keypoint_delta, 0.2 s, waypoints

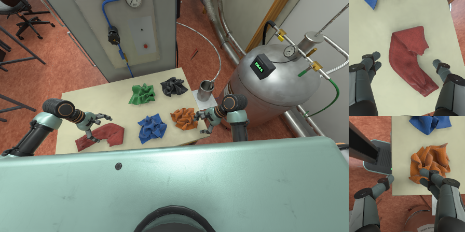R 138 618 221, -42 90 -7, -32 -7 95, 55, tips 0 -36 145, 12 35 147, -12 36 147. L -392 630 201, 18 98 -4, -24 1 -97, 112, tips 0 66 145, 12 -64 147, -12 -64 146. Base. Head -4 66. Camera 1510, 0 91 41, 100 0 0

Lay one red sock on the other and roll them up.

R500500500501500495498500504t500500500i500501501m500499500 L526498495459505515468504503i500500500m500500500 B500500500
